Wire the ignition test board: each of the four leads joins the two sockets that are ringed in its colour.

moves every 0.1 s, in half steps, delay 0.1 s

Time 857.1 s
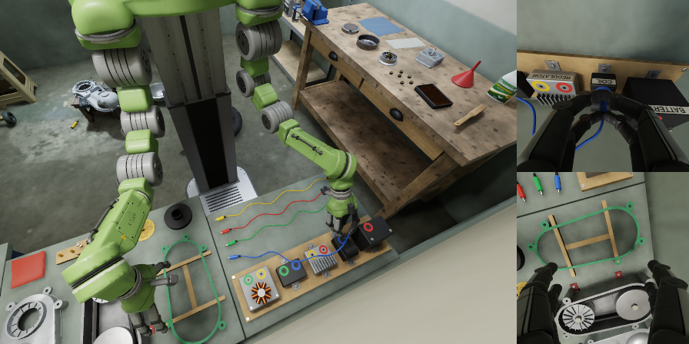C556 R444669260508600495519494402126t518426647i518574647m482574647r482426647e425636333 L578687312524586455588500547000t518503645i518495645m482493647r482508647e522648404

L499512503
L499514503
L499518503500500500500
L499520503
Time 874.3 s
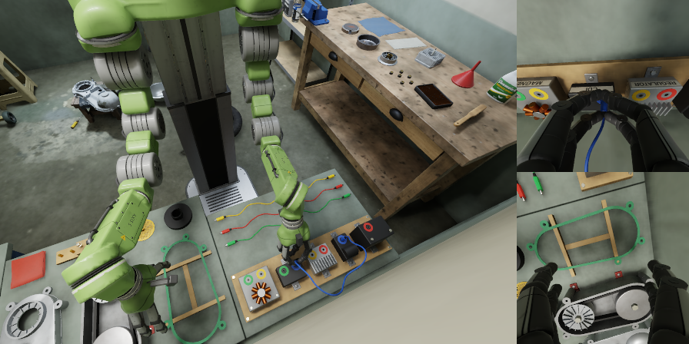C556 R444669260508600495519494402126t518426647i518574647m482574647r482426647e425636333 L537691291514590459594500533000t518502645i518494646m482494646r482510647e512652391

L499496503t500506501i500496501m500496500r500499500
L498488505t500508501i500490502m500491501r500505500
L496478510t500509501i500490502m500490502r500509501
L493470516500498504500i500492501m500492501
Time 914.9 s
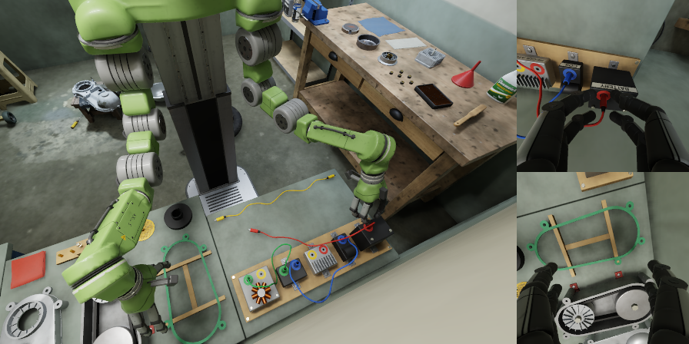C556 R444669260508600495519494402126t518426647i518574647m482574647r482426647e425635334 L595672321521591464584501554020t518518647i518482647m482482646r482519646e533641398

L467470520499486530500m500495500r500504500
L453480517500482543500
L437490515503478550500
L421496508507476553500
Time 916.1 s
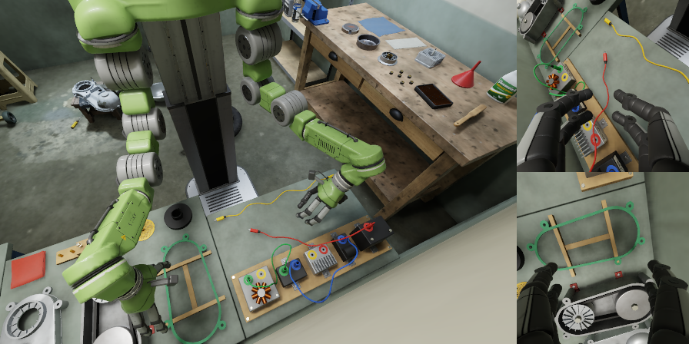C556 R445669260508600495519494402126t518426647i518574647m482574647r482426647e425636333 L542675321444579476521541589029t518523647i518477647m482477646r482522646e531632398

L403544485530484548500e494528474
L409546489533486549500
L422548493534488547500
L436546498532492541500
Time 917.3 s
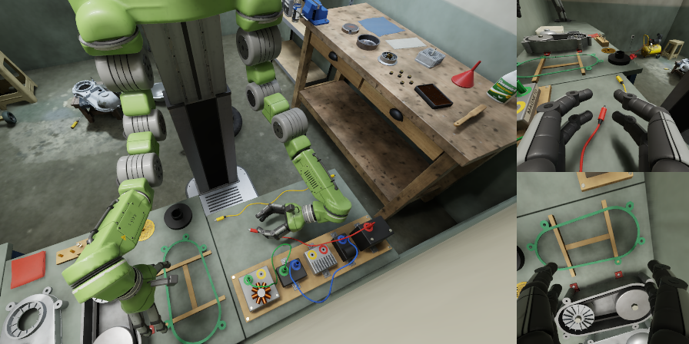C556 R444669260508600495519494402126t518426647i518574647m482574647r482426647e425636333 L511692318409540492492500600029t518523647i518477647m482477646r482522646e531639386

L496512500502504499500t500496499i500505499m500505499r500496499
L490522497501508497500t500485495i500522492m500521493r500479493
L488530496499510498500t500499500i500501500m500502500r500498500
L490532496500508500500t500492497i500512496m500511496r500489496
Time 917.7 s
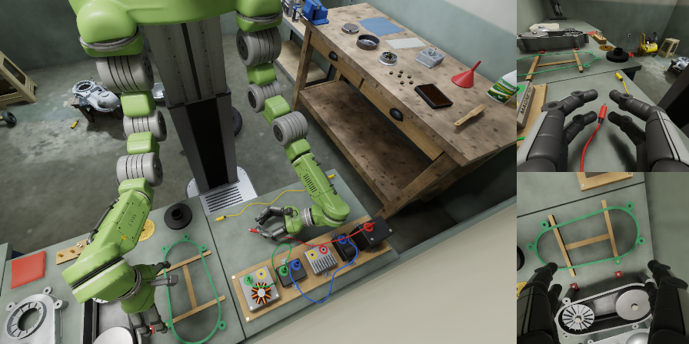C556 R445669260508600495519494402126t518426647i518574647m482574647r482426647e425636333 L510696318409541497496500600007t518513644i518489643m482488643r482511643e532641383

L492530497500506500500t500506503i500491504m500492504r500509504
L496522500t500505502r500507503
L499514503i500491503m500492503
L500506504
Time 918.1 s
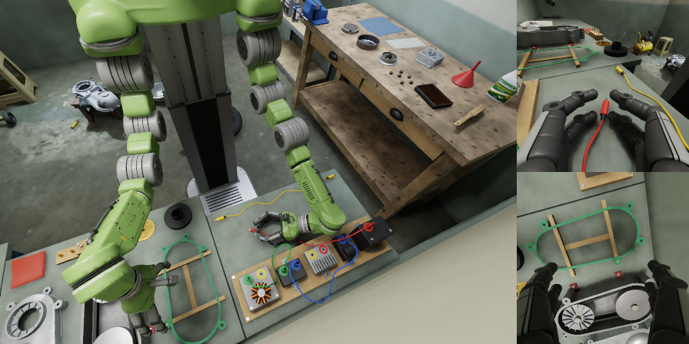C556 R445669260508600495519494402126t518426647i518574647m482574647r482426647e425636333 L509702317409541500500500600018t518518646i518483646m482483646r482517646e533643379

hold
L499500503
Lt500497500i500503500m500503500r500497500
Lt500495500i500505500m500505500r500495500
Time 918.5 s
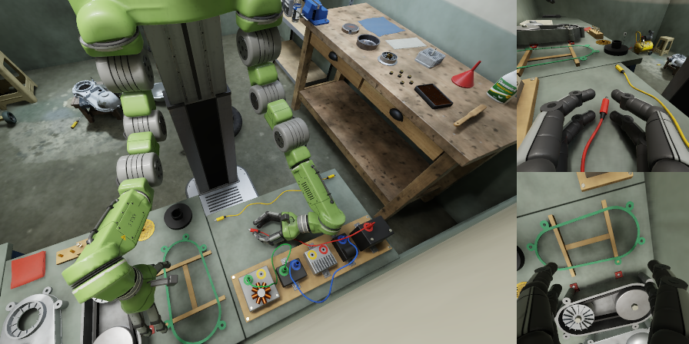C556 R444669260508600495519494402126t518426647i518574647m482574647r482426647e425636333 L509703317409541500500500600022t518519647i518481647m482481646r482519647e533644379

Lt500495500i500505500
L499500503t500495500i500505500m500505500r500494500
Lt500495500i500505500m500505500r500494500e493536514
Lt500495500i500505500m500505500r500494500
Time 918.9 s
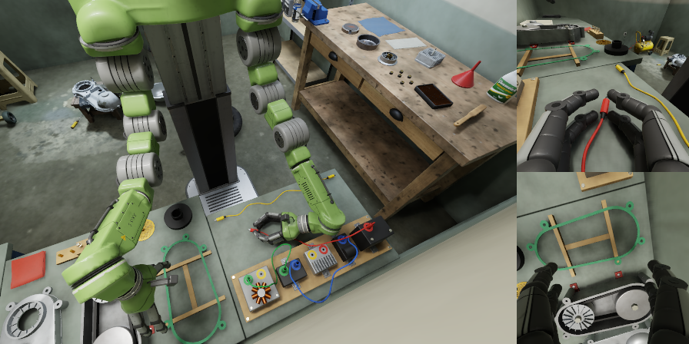C556 R444669260508600495519494402126t518426647i518574647m482574647r482426647e425636333 L509703317409541500500500600009t518512647i518487647m482486647r482514647e533643378

Lt500495500i500505500m500505500r500493499
Lt500495500i500505500m500506500r500493499
Lt500496500i500505500m500506500r500493499
Lt500492496i500513494m500514493r500485493
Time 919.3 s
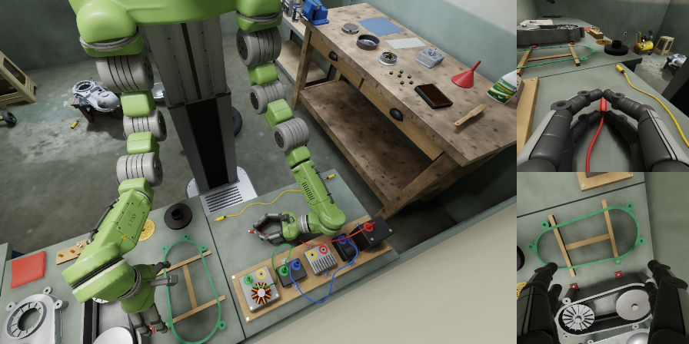C556 R444669260508600495519494402126t518426647i518574647m482574647r482426647e425636333 L509703317409541500500500600000t518507647i518492647m482490648r482511648e533643378

Lt500480487i500530480m500531479r500467479
Lt500474484i500536475m500538474r500461474
Lt500465473i500547457m500549456r500449455
Lt500465472i500547456m500549455r500449454
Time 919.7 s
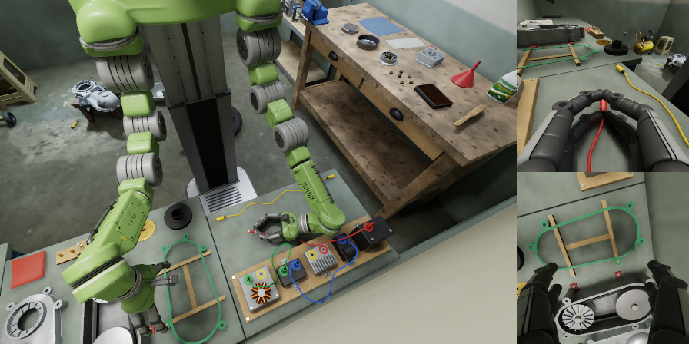C556 R444669260508600495519494402126t518426647i518574647m482574647r482426647e425636333 L509703317409541500500500600000t518504645i518495646m482493646r482509647e533643378

Lt500465473
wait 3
L501494502496500495500
L504486498489502489500e490510517
L507470497480504482500e482518531
L514458497471504475500
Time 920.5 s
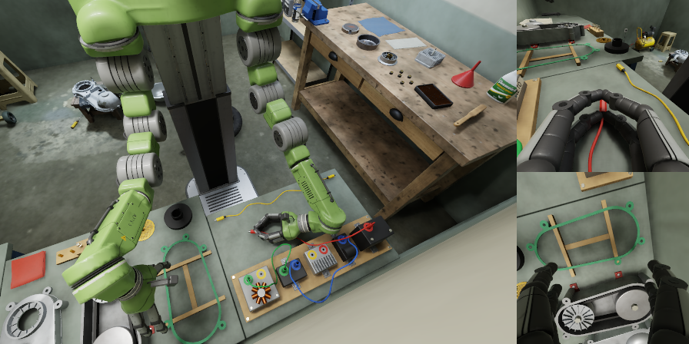C556 R445670260508600495519494402126t518426647i518574647m482574647r482426647e425636333 L509702316410545499500504600000t518503645i518495646m482492646r482508647e531644381

L523450497466508469500
L533448497463510463500
L542448496462512459500
L549452498464516459500
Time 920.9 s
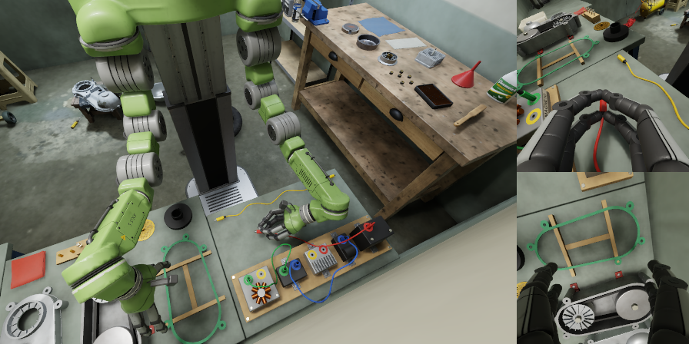C556 R444669260508600495519494402126t518426647i518574647m482574647r482426647e425636333 L515692315423563490509527596000t518503645i518495646m482493646r482508647e527646389

L556456499466518458500
L561460501468518457500
L565464502471520456500
L566468499474522452500
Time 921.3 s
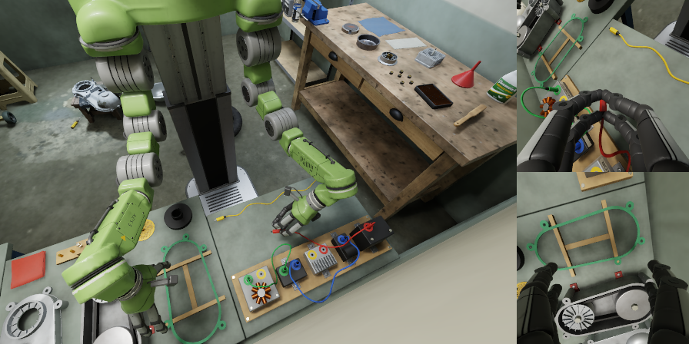C556 R444669260508600495519494402126t518426647i518574647m482574647r482426647e425636333 L527683314444580479532544584000t518503645i518495646m482493646r482508647e525646394

L566472497476522451500
L564478493479524453500
L563484490482524451500
L561490486484524450500
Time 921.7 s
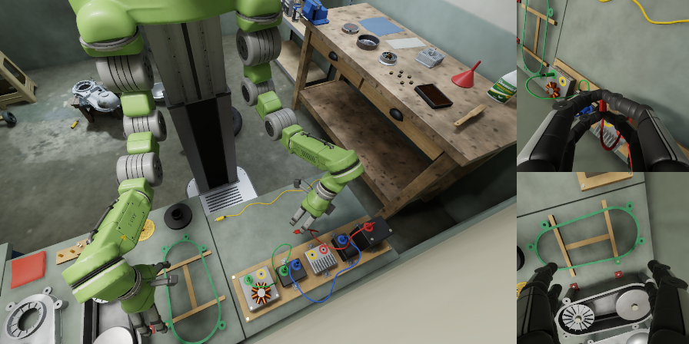C556 R444669260508600495519494402126t518426647i518574647m482574647r482426647e425636333 L543678313470591470561542567000t518503645i518495646m482492646r482508647e525648394

L557496481488524449500
L551502477492524447500
L540506475494522453500
L529508475495518461500
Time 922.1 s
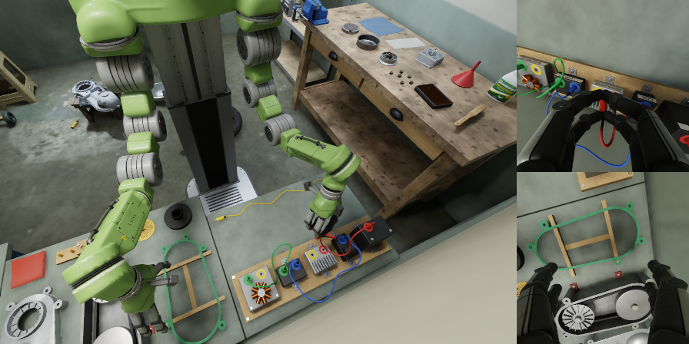C556 R445669260508600495519494402126t518426647i518574647m482574647r482426647e425636333 L556677308500594465584519551000t518503645i518495646m482492646r482508647e525653392

L518506482497514471500
L510504487499508481500
L504502494498504490500
hold
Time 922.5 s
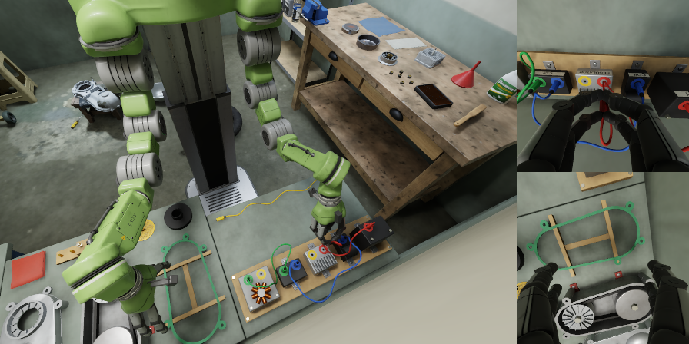C556 R444669260508600495519494402126t518426647i518574647m482574647r482426647e425636333 L561678304515591462591502541000t518503645i518495646m482492646r482508647e523656390

hold
hold
L502506504
L503514507
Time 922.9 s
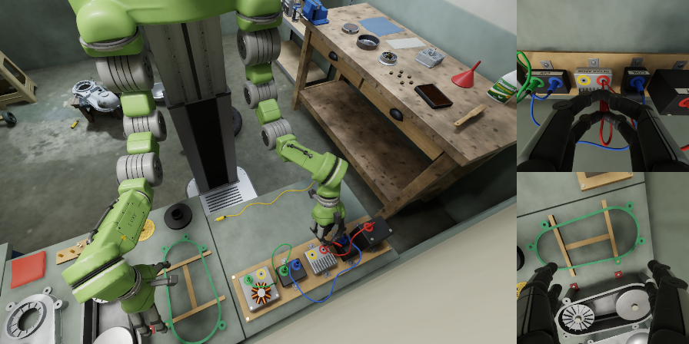C556 R444669260508600495519494402126t518426647i518574647m482574647r482426647e425636333 L562678303517591461592499540000t518503645i518495646m482492646r482508647e522656390

L506524510
L509532511
L508532510
L506526509
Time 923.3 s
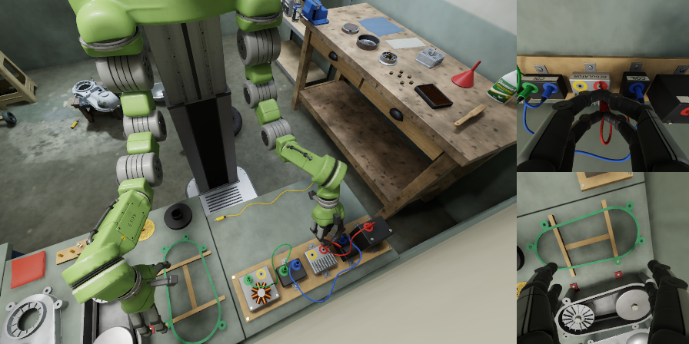C556 R444669260508600495519494402126t518426647i518574647m482574647r482426647e425636333 L563683305517591461592500540000t518503645i518495646m482492646r482508647e522659393

L502518504
L498510501
L495504498
L492500497
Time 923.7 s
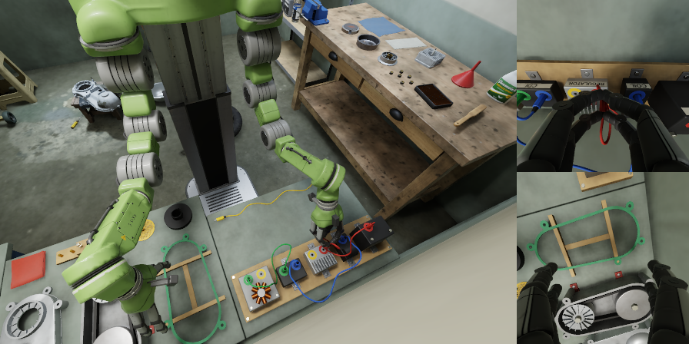C556 R445669260508600495519494402126t518426647i518574647m482574647r482426647e425636333 L564688305517591461592500540000t518503645i518495646m482492646r482508647e522661394

L491500495
L492500497
L495498498
L496500500
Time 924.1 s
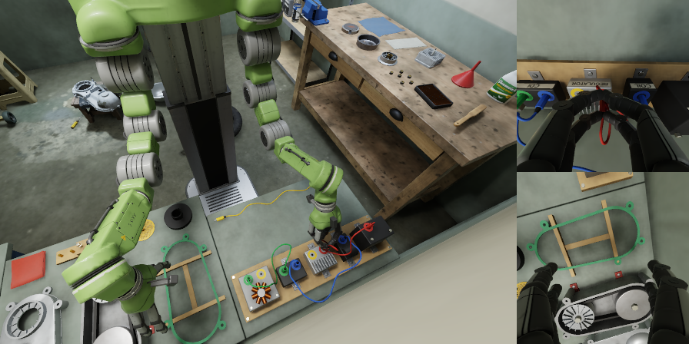C556 R444669260508600495519494402126t518426647i518574647m482574647r482426647e425636333 L562688304517591461592499540000t518503645i518495646m482492646r482508647e521660393

L498502501
L499506503
L499510503
L499514503
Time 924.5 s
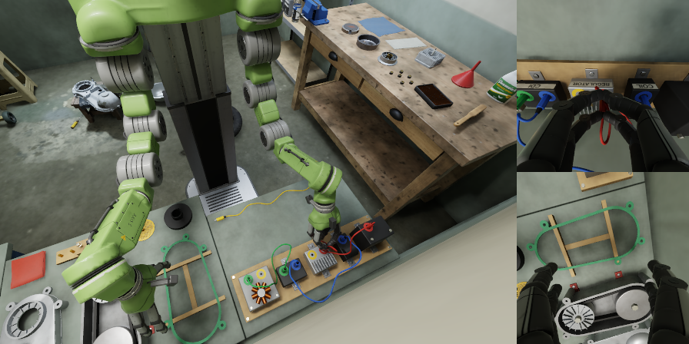C556 R444669260508600495519494402126t518426647i518574647m482574647r482426647e425636333 L562689304517591461592500540000t518503645i518495646m482492646r482508647e521661393

L499514503
L500514504
L502514504
hold
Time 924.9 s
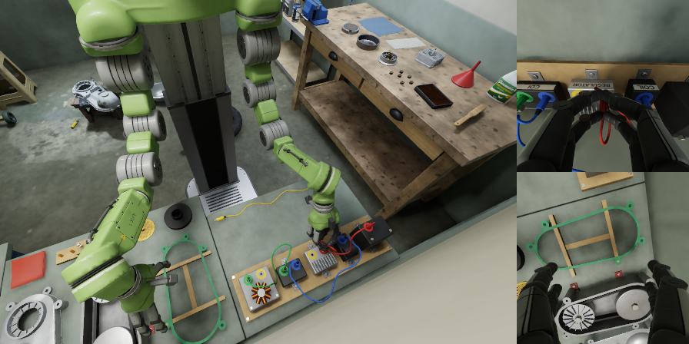C556 R444669260508600495519494402126t518426647i518574647m482574647r482426647e425636333 L562690304518590460591500540000t518503645i518495646m482492646r482508647e521661394

Lr500450455
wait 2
L500514504
L500518504
L500522504
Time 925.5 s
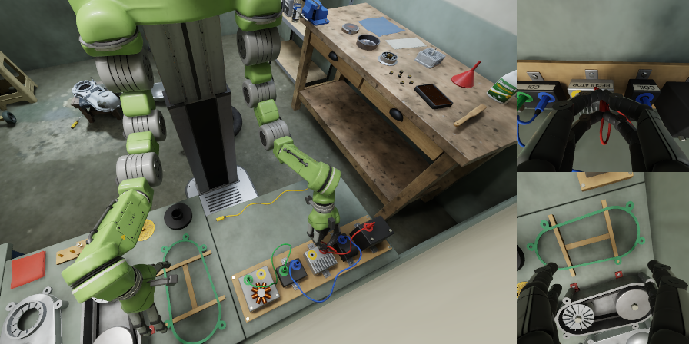C556 R444669260508600495519494402126t518426647i518574647m482574647r482426647e425636333 L562690304518590460592500540000t518503645i518495646m482492646r482508647e521661394

L500528506
L500530506
L500530506
hold
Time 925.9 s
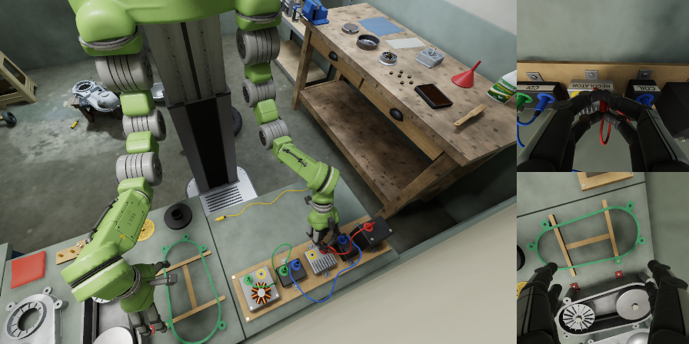C556 R444669260508600495519494402126t518426647i518574647m482574647r482426647e425636333 L562690304518589459592500540000t518503645i518495646m482492646r482508647e521662395

hold
hold
hold
L500526504
hold
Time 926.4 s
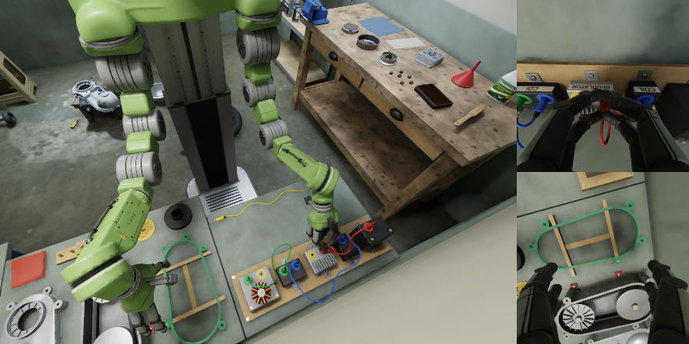C556 R444669260508600495519494402126t518426647i518574647m482574647r482426647e425636333 L562691304518589459591500540000t518503645i518495646m482492646r482508646e521662395

L501528502
L504530498
L504530498
L504530498
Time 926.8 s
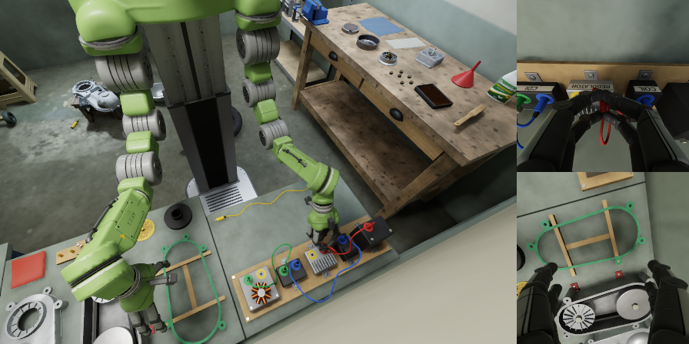C556 R444669260508600495519494402126t518426647i518574647m482574647r482426647e425636333 L562691303518589459591500540000t518503645i518495646m482492646r482509646e521662395

Lm500549456
L503530501
L500530506
L497530510
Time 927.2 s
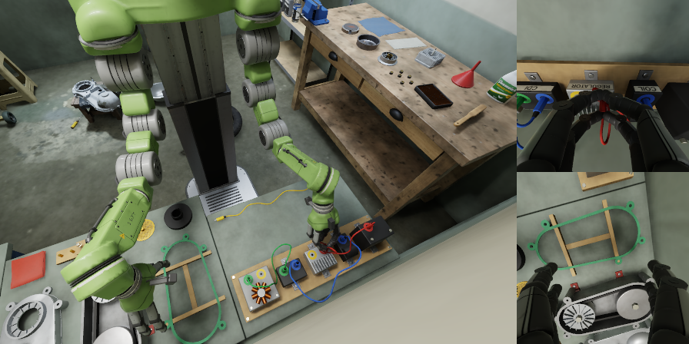C556 R444669260508600495519494402126t518426647i518574647m482574647r482426647e425636333 L562691303518589459591500540000t518503645i518495646m482492646r482508646e521662394

L498530512
L498532512
hold
L499532507
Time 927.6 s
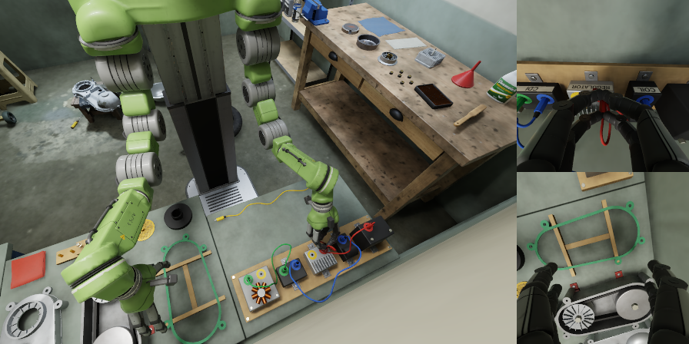C556 R444669260508600495519494402126t518426647i518574647m482574647r482426647e425636333 L562691304519589458591500540000t518503645i518495646m482492646r482509646e520663396

L502530504
L503530501
hold
hold
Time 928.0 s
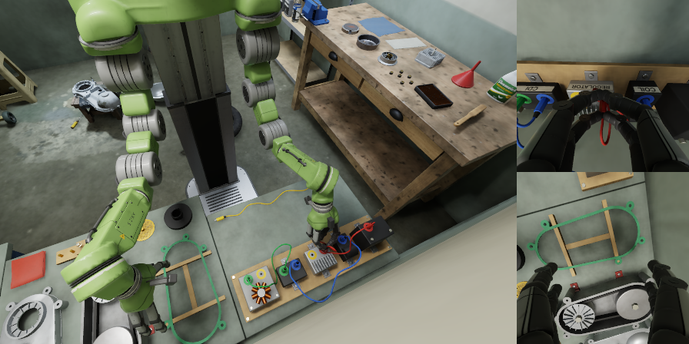C556 R444669260508600495519494402126t518426647i518574647m482574647r482426647e425636333 L562691304518589458591500540000t518503645i518495646m482492646r482508646e521662395

L499512503
L499496503
L501492502
hold
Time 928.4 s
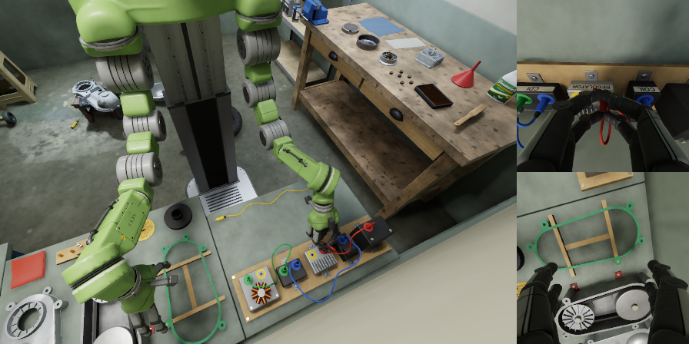C556 R445670260508600495519494402126t518426647i518574647m482574647r482426647e425636333 L562690304518590461592500540000t518503645i518495646m482492646r482508647e521662394

L499494503
hold
Lm500549455
L501498502
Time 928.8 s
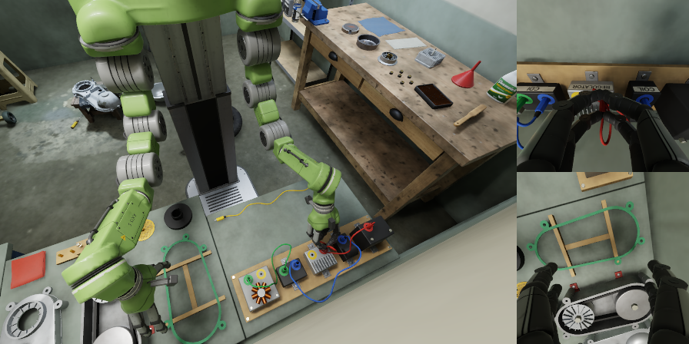C556 R444669260508600495519494402126t518426647i518574647m482574647r482426647e425636333 L562690304517591462592500540000t518503645i518495646m482492646r482508647e521661394

L499504503
L500510504
L500516504
L500520504
